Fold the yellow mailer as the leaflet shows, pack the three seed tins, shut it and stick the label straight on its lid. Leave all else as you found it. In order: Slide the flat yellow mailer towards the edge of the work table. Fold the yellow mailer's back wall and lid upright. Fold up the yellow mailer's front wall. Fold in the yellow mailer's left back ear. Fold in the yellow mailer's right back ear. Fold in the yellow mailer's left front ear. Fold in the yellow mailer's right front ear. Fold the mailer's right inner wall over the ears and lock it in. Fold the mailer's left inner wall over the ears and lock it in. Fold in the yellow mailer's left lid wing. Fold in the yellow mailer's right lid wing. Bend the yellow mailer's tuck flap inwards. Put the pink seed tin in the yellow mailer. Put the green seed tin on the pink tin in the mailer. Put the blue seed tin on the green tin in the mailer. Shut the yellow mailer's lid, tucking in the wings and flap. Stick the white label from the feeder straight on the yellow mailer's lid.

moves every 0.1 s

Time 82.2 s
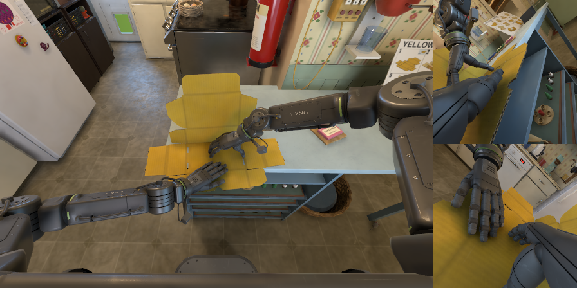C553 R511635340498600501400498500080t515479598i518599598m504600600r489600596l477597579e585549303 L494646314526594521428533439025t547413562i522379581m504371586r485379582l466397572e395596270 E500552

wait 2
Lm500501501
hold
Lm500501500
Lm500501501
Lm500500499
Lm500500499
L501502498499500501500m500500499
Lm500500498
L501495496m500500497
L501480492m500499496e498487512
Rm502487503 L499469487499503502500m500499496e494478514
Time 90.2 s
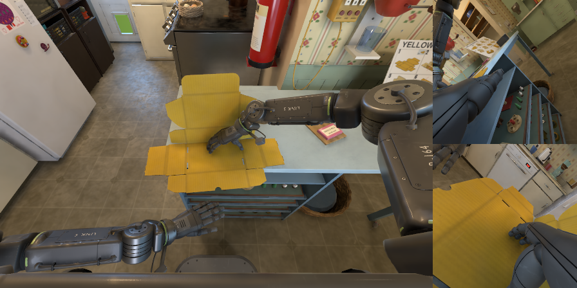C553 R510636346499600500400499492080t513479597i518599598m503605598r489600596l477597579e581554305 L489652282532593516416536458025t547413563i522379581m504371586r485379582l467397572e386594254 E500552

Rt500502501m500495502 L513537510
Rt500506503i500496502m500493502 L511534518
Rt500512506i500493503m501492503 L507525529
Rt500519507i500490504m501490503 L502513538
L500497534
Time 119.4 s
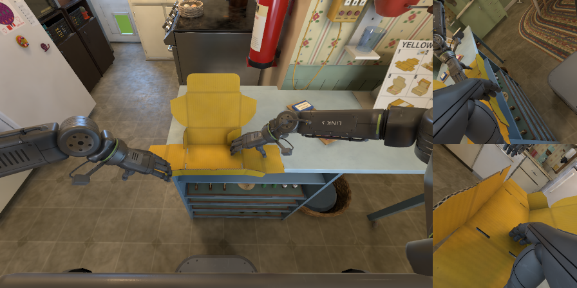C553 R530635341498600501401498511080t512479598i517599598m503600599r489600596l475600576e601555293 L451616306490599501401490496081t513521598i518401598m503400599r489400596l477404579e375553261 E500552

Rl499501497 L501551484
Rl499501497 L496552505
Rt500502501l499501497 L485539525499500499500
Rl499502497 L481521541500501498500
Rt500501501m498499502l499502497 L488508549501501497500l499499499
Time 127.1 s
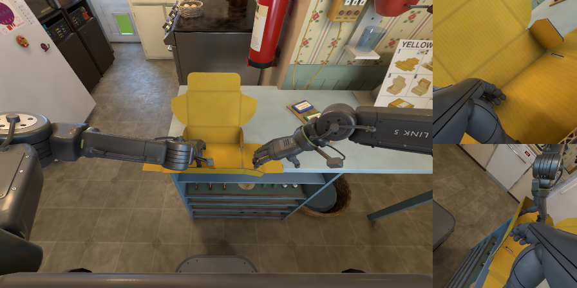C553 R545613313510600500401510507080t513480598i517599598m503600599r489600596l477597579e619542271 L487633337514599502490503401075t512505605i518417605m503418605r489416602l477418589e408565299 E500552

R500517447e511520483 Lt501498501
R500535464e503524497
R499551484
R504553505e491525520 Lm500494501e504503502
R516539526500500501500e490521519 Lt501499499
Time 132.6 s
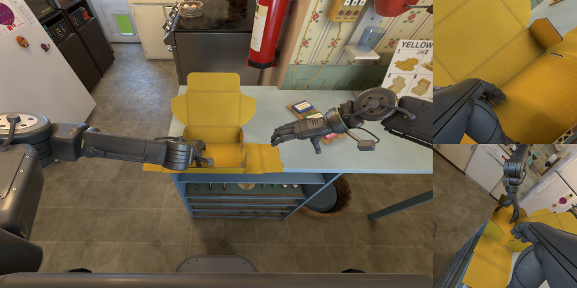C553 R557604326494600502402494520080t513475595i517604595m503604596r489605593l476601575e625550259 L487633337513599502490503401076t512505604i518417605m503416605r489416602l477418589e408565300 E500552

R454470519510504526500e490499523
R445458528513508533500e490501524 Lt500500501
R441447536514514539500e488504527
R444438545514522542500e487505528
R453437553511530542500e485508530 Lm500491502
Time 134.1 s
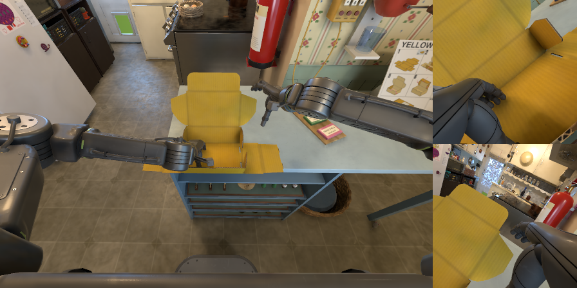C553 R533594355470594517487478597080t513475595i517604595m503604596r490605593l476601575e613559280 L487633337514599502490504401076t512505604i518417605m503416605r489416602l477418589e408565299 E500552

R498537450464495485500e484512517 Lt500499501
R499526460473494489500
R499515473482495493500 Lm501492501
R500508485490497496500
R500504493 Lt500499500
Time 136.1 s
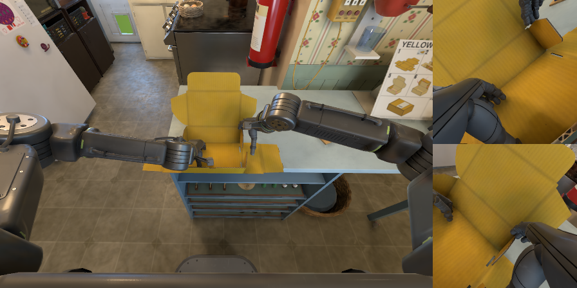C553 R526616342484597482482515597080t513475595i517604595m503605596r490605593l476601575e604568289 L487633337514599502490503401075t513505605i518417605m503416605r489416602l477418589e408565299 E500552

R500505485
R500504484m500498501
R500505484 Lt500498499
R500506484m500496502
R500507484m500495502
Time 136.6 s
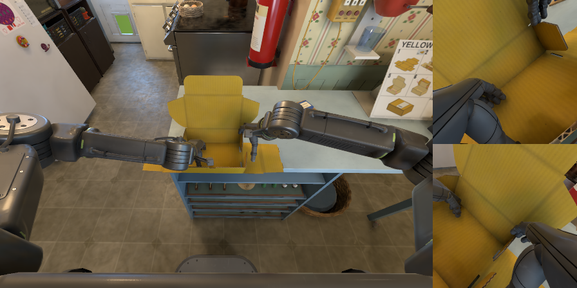C552 R525617337484597483482514597080t513475595i517604595m504607595r490605593l476601575e606569287 L487633337514599502490503401076t513505604i518417605m503416605r489416602l477418589e408565300 E500552

R500508485 Lm499493501
R500508489m499495503
R501505494m499496503
R501497498 Lt500499501m500494501
R501489499e497491506
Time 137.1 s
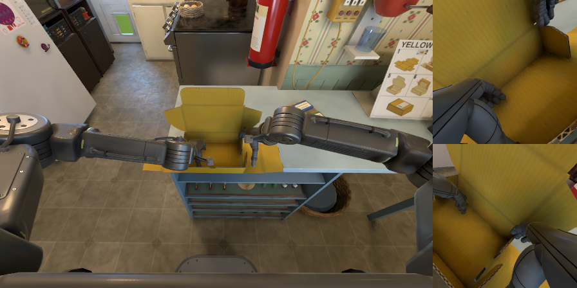C552 R525617334484597482482515597080t513475595i517604595m504603597r490605593l476601575e607569285 L487633337514599502490503401076t513505604i518417605m503416605r489416602l477418589e408565300 E500552

R500482500 Lm500494501
R500479500m500501499
R500484500m500503499
hold
Lt500498500
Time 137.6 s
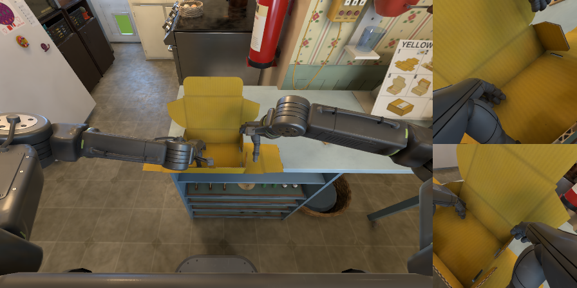C553 R525611333484597482482516597080t513475595i517604595m503604597r490605593l476601575e607565286 L487633337514599502490503401076t513505604i518417605m503416605r489416602l477418589e408565299 E500552

hold
hold
hold
R506500500503493499500t500497497i500503498m500503497r500503498l499502498 Lt500497501
R513498500505486499500t500494494i500507495m500507494r500506494l498505494
R518496500508480499500t500495495m500506495r500506495
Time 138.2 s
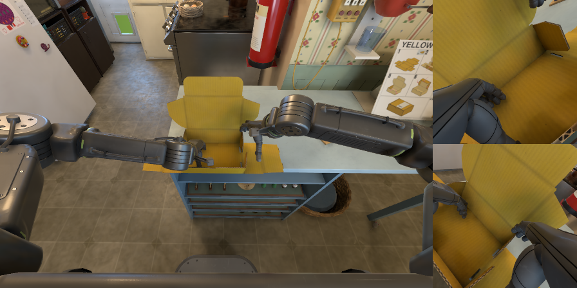C553 R528610333486598483474513596080t513470591i517608591m503609593r489609589l474604571e609565285 L487633337514599502490503401076t513505604i518417605m503416605r489416602l477418589e408565299 E500552

R521495500509477499500
R521495500509476499500i500501499
R521495500509476499500 Lm500494502
R522496500509476499500
R522496500509477499500
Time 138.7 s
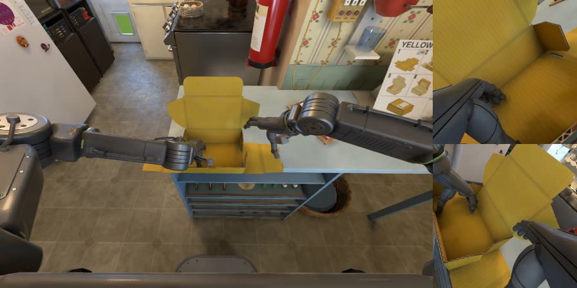C553 R536608334492599492446502584080t513469589i517610590m503611591r489611588l474606569e616563276 L487633337514599502490503401076t513505605i518417605m503416605r489416602l477418589e408565299 E500552

R522496500509477499500
R521495500510476499500
R521495500510476499500
R521499498510477500500
R522516487512483504500 Lm500494501
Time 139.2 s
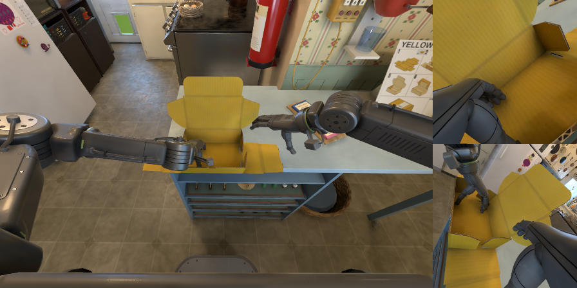C553 R544606334494600503423493563080t513469589i517610590m503611591r489611588l474606569e621561268 L487633337514599502490503401076t513505604i518417605m503416605r489416602l477418589e408565300 E500552

R521535474514488510500
R521550463516493515500
R520555458517495518500
R518550463515497516500
R515541470513499513500
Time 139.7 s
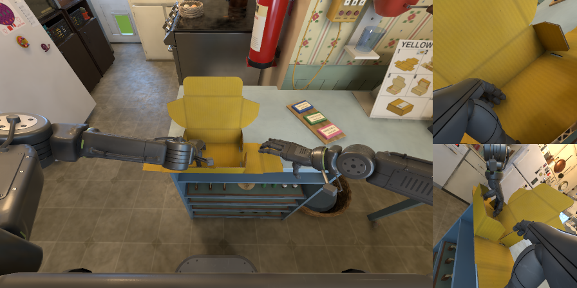C552 R550622321473594521420466550080t513469589i517610590m503611591r489611588l474606569e627562249 L487633337514599502490503401075t512505605i518417605m503416605r489416602l477418589e407565300 E500552

R514535477510500509500
R513533478508500507500 Lm500495501
R512530479507499507500
R511527479507499507500
R511525480508499508500
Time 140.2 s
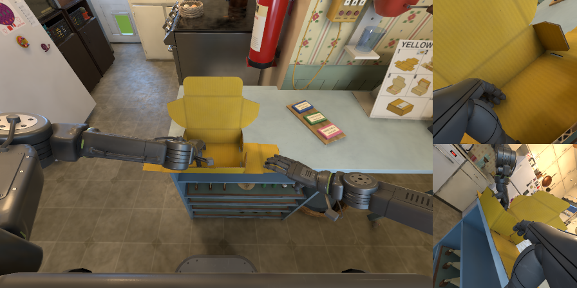C553 R553633314464588530424453545080t513469589i517610590m503611591r489611588l474606569e628566241 L487633337514599502490503401076t512505605i518417605m503416605r489416602l477418589e408565300 E500552

R511524481508500508500
R512524481507500507500
R511524481507501507500e486540469
R511533479509500510500e475555462
R511546476514499513500e458573455
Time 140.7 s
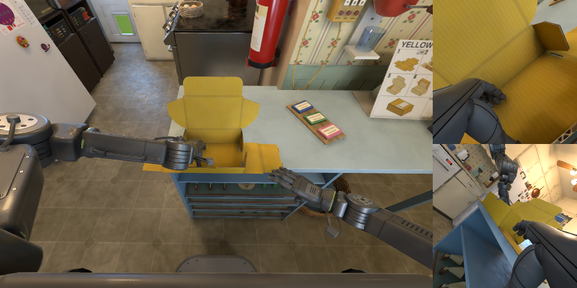C552 R556642308454579539430440538080t513469589i517610590m503611591r489611588l474606569e624580227 L487633337514599502490503401076t512505605i518417605m503416605r489416602l477418589e408565300 E500552

R506559484517500514500e438590462
R496565498518501514500e422595482
R489552516513502511500e428581506
R487532529e444558525
R491513533e467534531 Lm501496501
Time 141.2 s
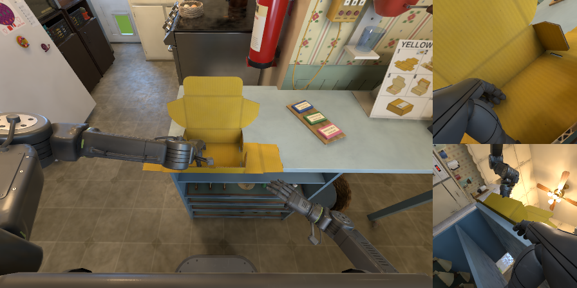C552 R555660311443562554441424526080t513469589i517610590m503611591r489611588l474606569e600611218 L487633337513599501490503401076t512505605i518417605m503416605r489416602l477418589e408565300 E500552

R496502530e484518531 Lm501496501
R499496520 Lm501496502
R499491511
R500484504 Lm500496502
R500478501
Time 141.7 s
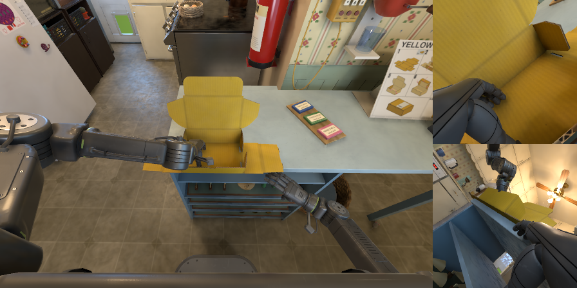C553 R555657317444563553441424526080t513469589i517610590m503611591r489611588l474606569e597614223 L487633337514599502490503401076t513505604i518417605m504416605r489416602l477418589e408565300 E500552

R500475500
R500474501501499500500 Lm500496502
R501480509501497500500 Lt500496500
R502487520500495499500e509497532
R503492529499492498500e509498547
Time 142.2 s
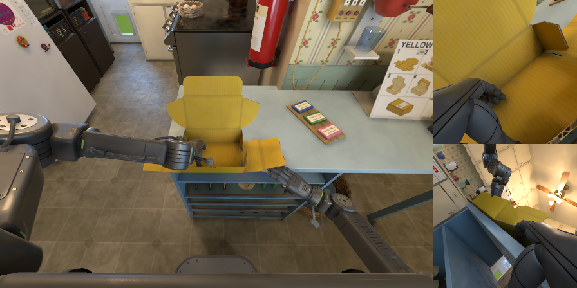C552 R555649321442563552439424524080t513469589i517610590m504611591r490611588l474606569e601611223 L487633337514599502490503401075t514504604i518417605m503415605r489416602l477418589e408565300 E500552

R504495532497490497500 Lm500497502
R503496526497491496500 Lt498499501
R502498516 Lt496501500m502500502
R501500507498498498500m497500500 Lt494503500m503502502
Lt492504499m503503502
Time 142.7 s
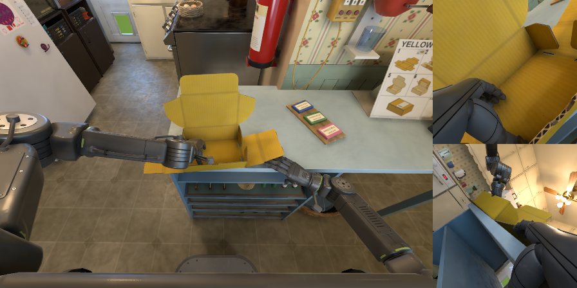C553 R556647327440566545435427520080t513469589i518610590m506611591r490611588l474606569e604610234 L487633337513599501491502400072t518499606i518417605m501412605r489416602l477418589e408565300 E500552

R499501501m496500500 Lt491505499m504504502
Rm495500500 Lt490506498m504505501
R499500500t500501501i500498501m496498501r500498501l501499502 Lt491506498m504506501
R499492499498501502500t500504503i500497502m497499501 Lt490506498m505507502
R499482497497502503500t500509506i500495503m498497501r500496503l501497503 Lt490506498m505508502
R498472499494504502500t500518511i500490506m498495502 Lt489506498m505508502
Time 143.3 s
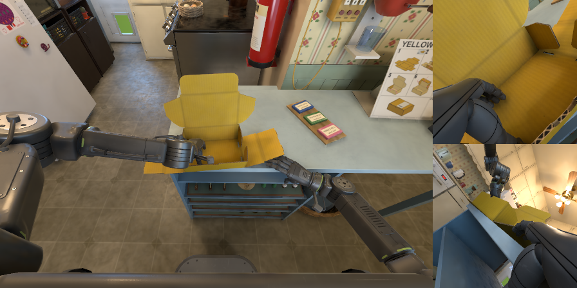C553 R556645327439565545436426521080t513473592i517607592m506608592r490609589l475604572e604609233 L487633337513599501491502400075t516502605i518417605m502413605r489416602l477418589e408565299 E500552

R497467501490506499500t500523511i500488506m498494502r500496504l501497504 Lt488507497m504509502
R494468502487505495500t501526510i500487506m498494503r500496503e526471513 Lm504509502
R491471502486503492500t502527507i500487505m499494503r500497503l501497503 Lt488507497m503510502
R489474502487501490500t502524504i500489504m499494503 Lt488506497
R489477502488501490500t501518500i500491503m500495502 Lm503510502
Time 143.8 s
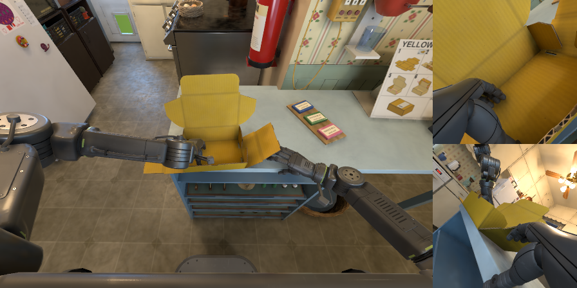C553 R553634328446575537433434535070t516509607i517588601m503596597r490604594l476599576e614598234 L487633337514599501491502400076t512505605i518417605m504414605r489416602l477418589e408565299 E500552

R493483501491501492500t496466488i500515496m500507500 Lm503510502
R496490500t495455484m500510499 Lm503511502
Rt495457481i500514495m500511498
Rt498488493i500505497m500507498 Lt492505498m502511503
Rt501502500m500501499 Lm502511503
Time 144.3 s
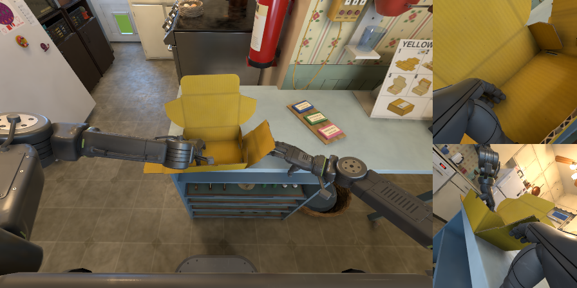C553 R552630328451582531429442540080t512470592i517601597m503606597r490604594l476599576e619589238 L487633337514599501491503400077t510506604i518417605m504415604r489416602l477418589e408565299 E500552

Rt502505503i501503498m500498500 Lt494504498m502512503
Rt500504502i501503498 Lt496504498
Rt500502501m500498500 Lt497504498m501512502
R501500498 Lt498504499
R501500497i501502498m500499500 Lt498503499
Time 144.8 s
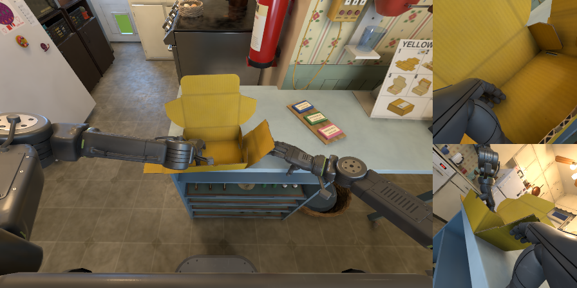C553 R552630328451582531429442540080t513476595i518602596m503603597r490604594l476599576e619589239 L487633337514599502491503400077t509506604i518417605m504415605r489416602l477418589e408565299 E500552

Lt499503499m501513502
Lt500503499
hold
Ri501503499 Lt501502499
Lt502502500m500513502
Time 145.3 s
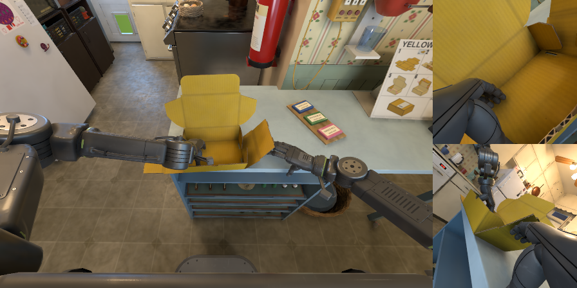C553 R552630328451582531429442540080t513476595i518603595m503603597r490604594l476599576e620589238 L487633337513599502490503401077t509506604i518417605m504415605r489416602l477418589e408565299 E500552

hold
Lt503501500m500514502
R496495500499497498500t500504503i500496503m500496503r500496502l500497503
R487483503496492492500t500507504i500496502m500498501 Lt504501500
R480474507495488488500t500517507i500491504m500496501r500495503l500496504 Lt505501500
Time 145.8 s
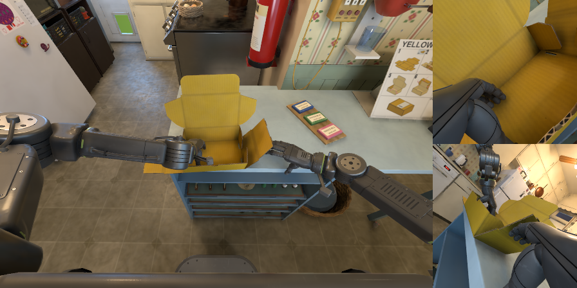C553 R549627328453584528425446538080t513481598i517598598m503600598r490600596l476597579e620588241 L487633337513599502490503401077t509506604i518417605m504415605r489416602l477418589e407565299 E500552

R479474511496486488500t501531508i500486505m500492502r500496503l500497503 Lm500515501
R481479513498486491500t503538505i500482505m500490503 Lt506501500
R482483515499486493500t502532501i500485503m500492502r500498501l500498502 Lt506500501m500515502
R480484516500484494500t500516499i500488503m500490504r500496502l500496503 Lt507499501
R475482517500481494500t499506500i500493503m500493504r500495503l500495503 Lm500515502
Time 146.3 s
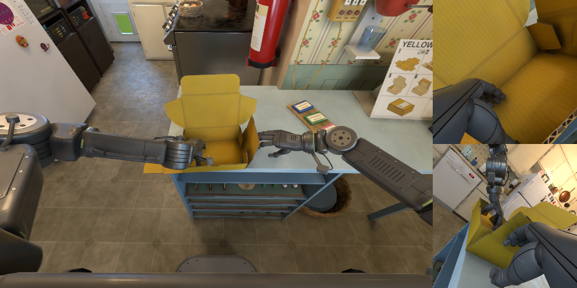C553 R542619334459590517413456523045t514523605i517576605m503585603r490595600l476592583e618586255 L487633337513599502490503401077t511505604i518417605m504415605r489416602l477418589e407565299 E500552

R470483517501479494500t499504502i500492505m500491504r500492503l500494504
R468486514502477496500t499475500i500506500m500497502r500489502l500491505 Lt507500500m499516501
R469491510503480498500t499476499i500505498m500497500r499486500e465510548 Lt508499500
R471496505503485501500t499476498i500509497m500504499r499494500l501497502e470509536
R472501501503492503500t500492498i500509497m500500499r500498500l500503499 Lm499516501
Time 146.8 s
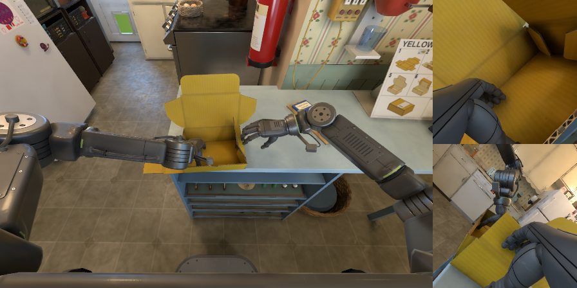C553 R531615338459591508409459499065t513499605i517574607m503580605r489579602l476583588e608589270 L487633337513599502489503401077t513506604i518417605m503416605r489416602l477418589e407565299 E500552

R472505498502497505500i500509499l500499501 Lt507498501m500516502
R474510497501499505500t500512501i500501500m500495500r500498500l500495502
R477513497t501528499i500490501m500491500r500498500 Lm500517502
R483515498t501530497i500486500m500490500r500496500l500495502 Lt505498500
R489514498500501497500t503537488i500479497m500486498
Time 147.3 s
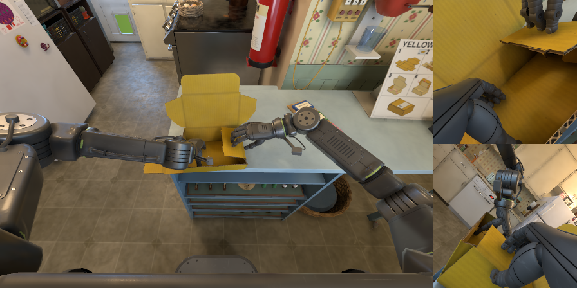C553 R522618338455589508411455497034t513524604i517570607m503570605r489576602l476578590e604593273 L487633337514599502489503401076t514505604i518417605m504415605r489416602l477418589e408565299 E500552

R495512499501501494500t499486500i501500498m500499500r500494500l500494502 Lt504498500m499518501
R497512499501500491500t499479501i501502499m500503501r500496500
R496513499501500488500t500478501i501501499m500504501r500496500l500497500 Lt503498501
R497512499501500485500t500491500l500499500 Lt502498501
R498513499500500482500t500501500i501499500m500499501r500498500l500499500 Lm500519501
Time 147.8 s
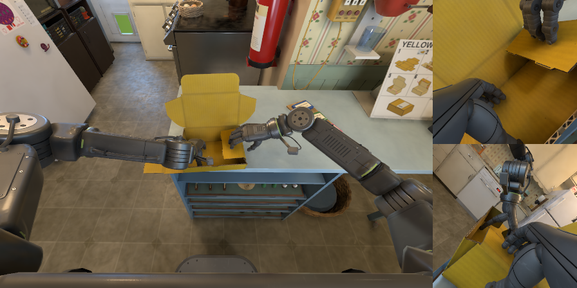C553 R521620338466593510406466496053t513505604i517571604m503570604r490571602l477573592e603592276 L487633337514599502489503401076t515505605i518417605m503415605r489416602l477418589e407565299 E500552

R497515499500500480500t500504500i501498501 Lt501498500
R496518499500500480500t500505500i500496501 Lt500499500m501519500
R496521499500500482500t501511500i500492501m501498502 Lm501520500
R497523499500501485500t500500501i500496501m501501503 Lt500499500
Rt500497500m501502504 Lt499500500
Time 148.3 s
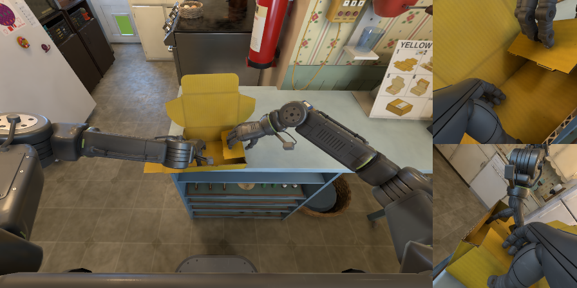C552 R521619339482598511402482496045t513512605i517572604m503568602r490570602l477572592e601589282 L487634338514599501490503401073t514503605i518417605m504418605r489416602l477418589e408565301 E500552

R500502501500500500500t499497500i501494501m501501504r500499500l500498500 L500502501500500500500t499501500
Rm501501505
Rt500501500i501493501m502502505 Lm500516501
Ri500493501m501503505 Lt498500500m499510500
Ri500495500m500504504 Lt498499500m499506500
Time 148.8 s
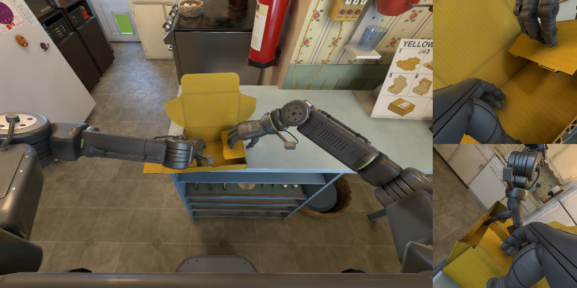C553 R521618338479597511402479496044t512510605i518567606m505566606r490569602l477570592e602588279 L487633337514599503490504401069t513505605i518417605m504429606r489416602l477418589e408565299 E500552

Rm499504503 L499503497t499500500m499502500
R500506499 Lm500498501
Rm499504501 Lm500496501
Ri500498500 Lm500493501
Ri500499500 Lm499491501
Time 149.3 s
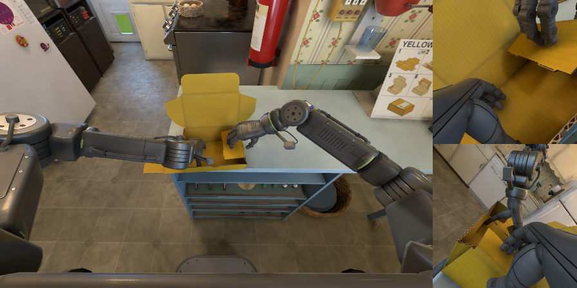C553 R521618338480597511402480496045t512510605i518566605m503571608r490569602l477570592e602588280 L487633337514599502490504401070t513505605i518417605m504428606r489416602l477418589e407565299 E500552

R501506499m500499498 Lm499489500
Ri499500500m500498498 L500502500498499500500m499488500
Ri499500500m500498498 L499496502496497500500m500489499
Ri500501500 L498485505495494500500m500491500
L498464505e500476504
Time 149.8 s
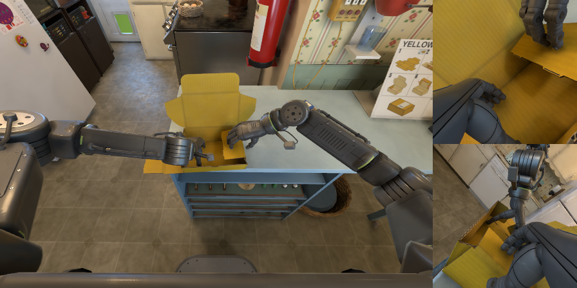C553 R521618338480597511402480496044t512510605i518567605m503568605r490569602l477570592e602588280 L487631338514599499493500400077t513505605i518417605m503413605r489416602l477418589e408564299 E500552

L498447503m500501500e499468503
L499442500m500503500e496466501
L500450499499500500500t500504499i500495500m500499500r500496500l499496498e498471501
L501467499t500509497i500490497m500492498r500490498l499491494
L498483499500498500500t500514494i500486494m500486495r500486495l500488492
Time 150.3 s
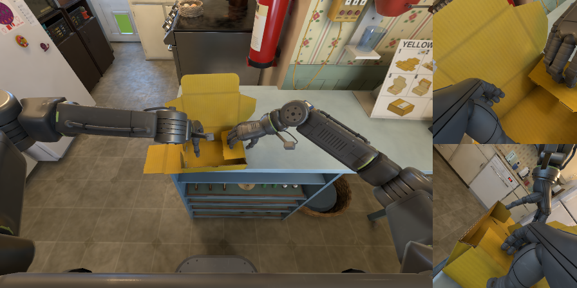C553 R521618338480597511402480496045t512510605i518568605m503568605r490569602l477570592e602588280 L487613339514599498495499400081t513511603i518410603m503410604r489409601l476412586e406553299 E500552

Ri500500501 L490498496502492501500t502517491i500484490m500485491r500485492l499486489
L480508494504486501500t497516489i500483488m500483488r500483488l498486488e497503498
L473513492505481501500t500512490i500488490m500487490e497501498
Ri500501500 L472514492506480501500t500506494r500493494e498496499
L479511493504485501500t501503497l499496496e501493501
